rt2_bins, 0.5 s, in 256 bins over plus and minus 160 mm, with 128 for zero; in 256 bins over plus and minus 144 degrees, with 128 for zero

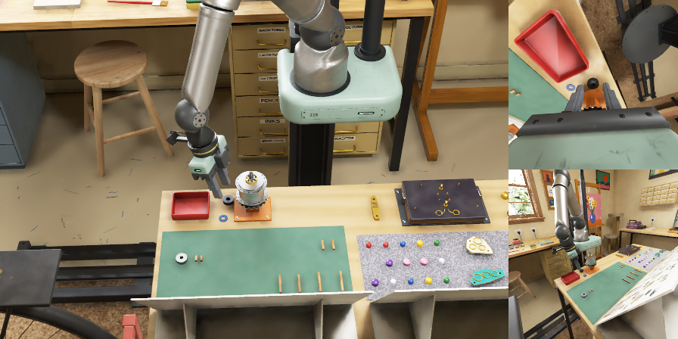R 383 -266 44, 9 24 -97, -92 38 1, 36. Base. Camera 1534 -172 1266, -70 -1 -71, 2 100 -3

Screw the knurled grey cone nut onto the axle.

0 129 129 124 128 128 128 171 128 128 128
